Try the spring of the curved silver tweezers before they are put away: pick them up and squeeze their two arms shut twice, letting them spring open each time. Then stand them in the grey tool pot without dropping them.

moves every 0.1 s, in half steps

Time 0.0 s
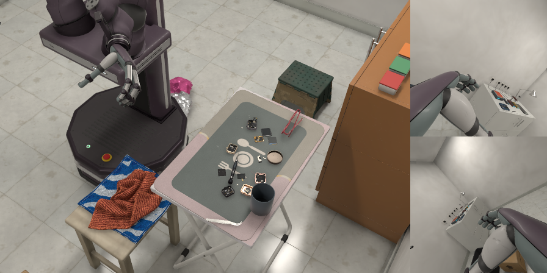C550 R322728546576525440438500422114t515476637i521609641m504609641r487610636l472611618e325665666 L433711462452527417415510552114t515524637i521391641m504391641r487390636l472389618e455661600

R501498502 L501498502
Lm500502500
Li498500500m500520499r500512501l500503502
Li496500500m500552482r501549491l498528508
Li495500500m502564459r502570464l501567494
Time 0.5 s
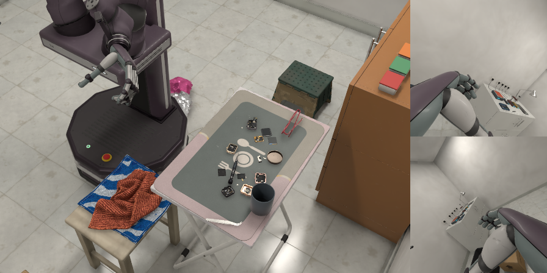C550 R322728546576525440438500422114t515476637i521609641m504609641r487610636l472611618e325665666 L433711462452527417415510552098t515524637i518391641m504433629r488427632l471410625e455661600

Li496500500m503546445r503557438l505574459
Lr502526453l506541441
Lr502505475l504510458
Lm500501495r501500491l502499484
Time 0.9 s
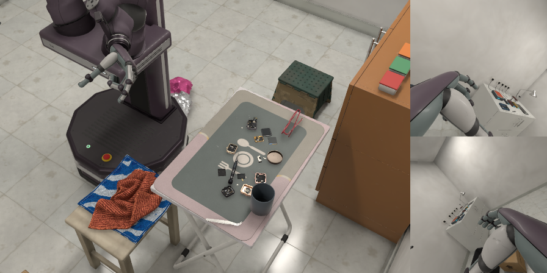C550 R322728546576525440438500422114t515476637i521609641m504609641r487610636l472611618e325665666 L433711462452527417415510552082t515525637i515391641m507464582r491469574l477469567e455661600

Lt500499500i500501500l501499494
L504502499t500489502i500512500
L513506497499500498500t500486502i500512500
L529516492501498494500t500485502i500512500l500500499
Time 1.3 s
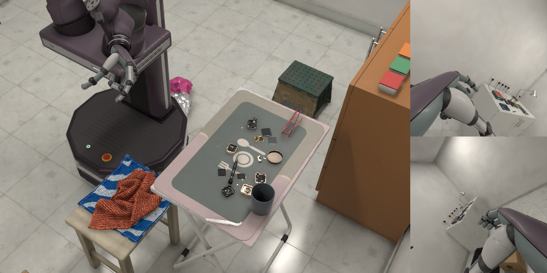C550 R322728546576525440438500422114t515476637i521609641m504609641r487610636l472611618e325665666 L434711461452527416415511552066t515514639i515402641m507465580r491468570l478468563e455661600

L547526485500498490500i500512500
L571542476500496484500i500512499
L590562469501498479500i500512493
L602576464503500475500t500496497i500512485
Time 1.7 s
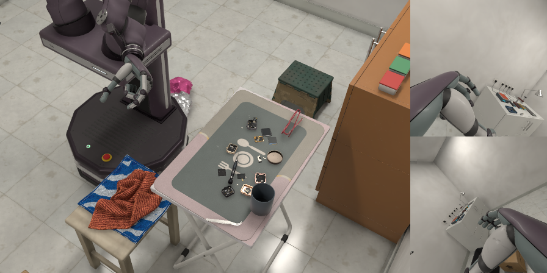C550 R322728546576525440438500422114t515476637i521609641m504609641r487610636l472611618e325665666 L446719457456532416416518551050t515507640i515419636m507465580r491468570l478468563e457661595

L606586463505502471500t500492495i500512484
L606590463506506469500t500489489i500511491
L605592465507508467500t499489485i500511497
L602596464508510468500t499489487i501511500
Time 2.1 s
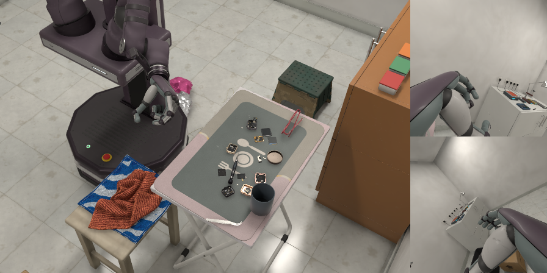C550 R322728546576525440438500422114t515476637i521609641m504609641r487610636l472611618e325665666 L463734451460542419422531555027t515492626i515435623m507465580r491468570l478468563e459663582

L601598465509514467500t500489493i501505500
L596598466512516467500t501488498i501504500
L595600468514520466500t500495499i500502499
L592600467515522465500t500496499i501508497m500500498r500499498l500500498
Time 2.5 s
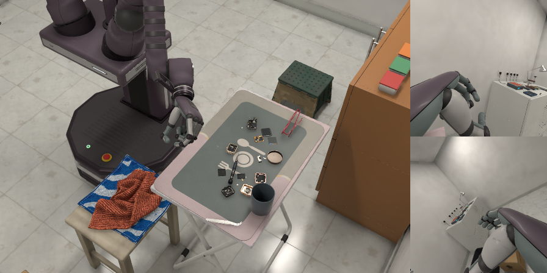C550 R322728546576525440438500422114t515476637i521609641m504609641r487610636l472611618e325665666 L478751445461555426434540564013t515480622i516440622m507465580r491468570l478468562e461668566

L589600467518526465500t500500499i500501500m500500501r500499500l500500501
L585600468520530464500t501497500m500500501r500500501l500500501
L580598469522532464500i500499500l500500501
L574596471526534462500t500492498i501509496m500500497r500500498l500500498
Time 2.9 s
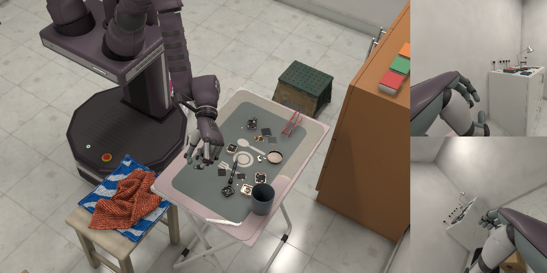C550 R322728546576525440438500422114t515476637i521609641m504609641r487610636l472611618e325665666 L492768440462570440455543578009t516477621i516442622m507465580r491468570l478468563e466677551

L570594472527534460500t500499500i499500500m499500500r500500499l500500499
L563592473529536459500t500500501i499497502m500500501r500500501
L558590474531538459500i499495502r500500501l500500501
L551588474533538458500
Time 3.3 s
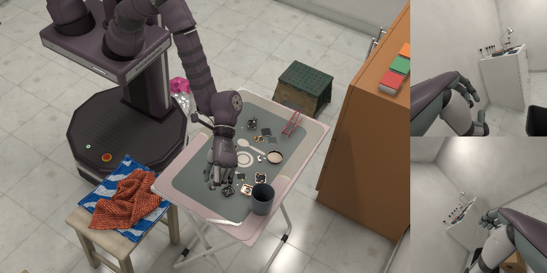C550 R322728546576525440438500422114t515476637i521609641m504609641r487610636l472611618e325665666 L503784436470587460482536592008t516476622i516441623m507465580r491468570l478468562e472689541

L544586478535538457500
L536582481535536457500
L529576485534534460500
L520570487530528463500
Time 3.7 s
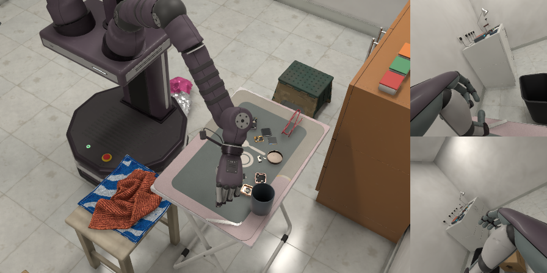C550 R322728546576525440438500422114t515476637i521609641m504609641r487610636l472611618e325665666 L509799434485597483507518598008t516476622i516441623m507465580r491468570l478468562e474700532

L512564490525522470500
L505552493517514476500
L503538497512510483500
L500522500507506489500
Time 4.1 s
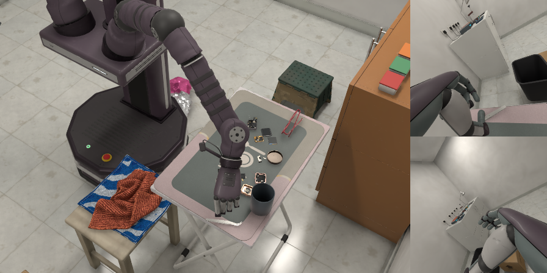C550 R322728546576525440438500422114t515476637i521609641m504609641r487610636l472611618e325665666 L511808433497600494517506598008t516476622i516441623m507465580r491468570l478468562e473708527

hold
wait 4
L500496503
L500494503
hold
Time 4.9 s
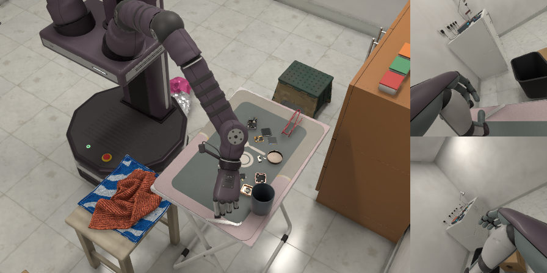C550 R322728546576525440438500422114t515476637i521609641m504609641r487610636l472611618e325665666 L511809433499600495518505598008t516476622i516441623m507465580r491468570l478468562e473708526

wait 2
L500498503
L500504503
L500516500e509512498
L499536496e512526493
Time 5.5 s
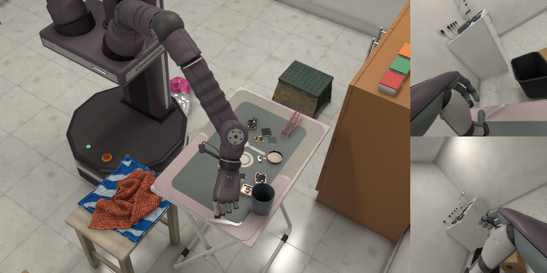C550 R322728546576525440438500422114t515476637i521609641m504609641r487610636l472611618e325665666 L511809433499600495518505598008t516476622i516441623m507465580r491468570l478468562e473709526

L501554492
L499566493499500498500
L501570494
L499558498
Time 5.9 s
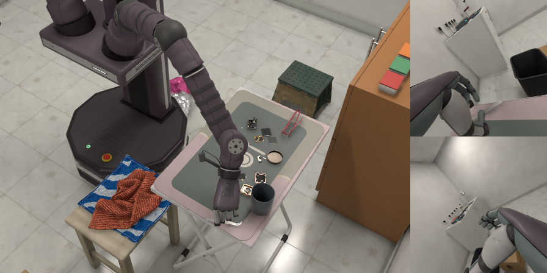C550 R322728546576525440438500422114t515476637i521609641m504609641r487610636l472611618e325664666 L511819432499600495518505598008t516476622i516441623m507465580r491468570l478468562e475716524

L500542500
L500526500
L500520503
L498514501
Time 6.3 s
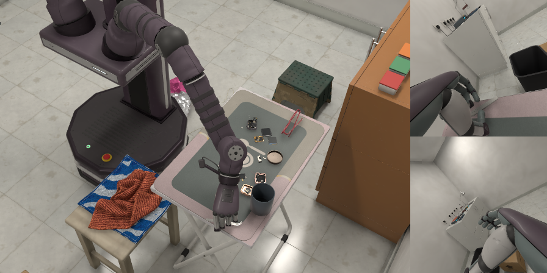C550 R322728546576525440438500422114t515476637i521609641m504609641r487610636l472611618e325664666 L511825431499600495518505598008t516476622i516441623m507465580r491468570l478468562e476720522

L500512503
hold
hold
hold
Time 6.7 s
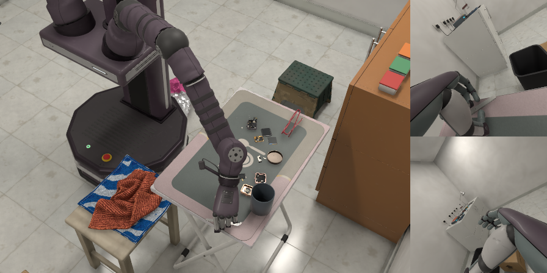C550 R322728546576525440438500422114t515476637i521609641m504609641r487610636l472611618e325664666 L511827431499600495518505598008t516475622i516441623m507465580r491468570l478468562e476721522

hold
hold
L500498503500502500500
hold
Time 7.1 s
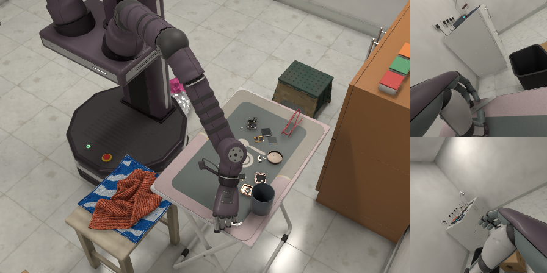C550 R322728546576525440438500422114t515476637i521609641m504609641r487610636l472611618e325664666 L511827431499600495518505598008t516475622i516441623m507465580r491468570l478468562e476721522

hold
hold
Lt501495500i501505500
L500496500
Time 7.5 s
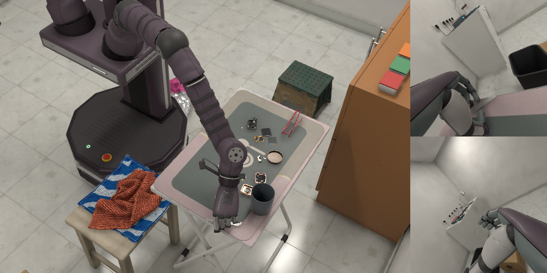C550 R322728546576525440438500422114t515476637i521609641m504609641r487610636l472611618e325664666 L511827431499600495519505598006t516475622i516442623m507465580r491468570l478468562e476721522

Li500505500
Lt500498500i500505500
L498496501i501505500
Lt500498500i501505500
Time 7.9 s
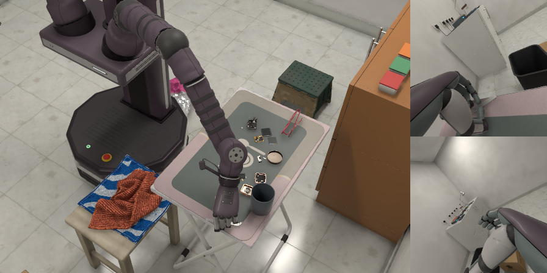C550 R322728546576525440438500422114t515476637i521609641m504609641r487610636l472611618e325664666 L511827431499600495519505598000t517470622i517448623m507465580r491468570l478468562e476721522

Lt500497500i500506500
Lt500501500i500501499
Lt500499498i500502497m500500497r500500498l500500498
Lm500500496r500500496l500500497
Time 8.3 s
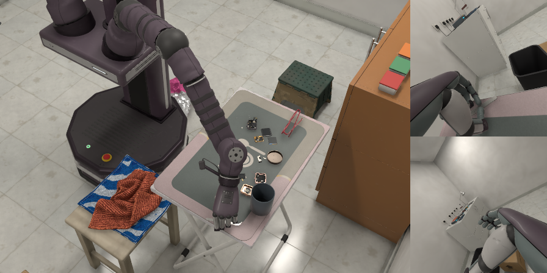C550 R322728546576525440438500422114t515476637i521609641m504609641r487610636l472611618e325664666 L511827431499600495519505598000t517470621i517450623m507465579r491468569l478468562e476721522

Lt500497499i500503499m500500496
Lm500500496r500500496l500499497
Lr500499497l500499497
Lm500499497
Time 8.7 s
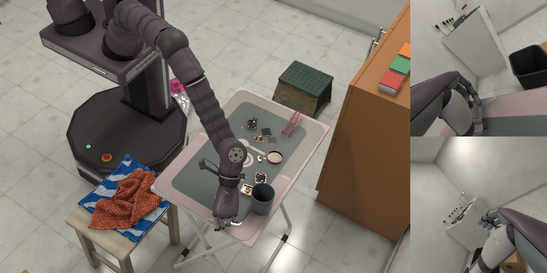C550 R322728546576525440438500422114t515476637i521609641m504609641r487610636l472611618e325664666 L511827431499600495519505598000t517469621i517450623m507465573r491467564l478467558e476721522

Lr500499498l500499498
hold
hold
L497498505
L490498510
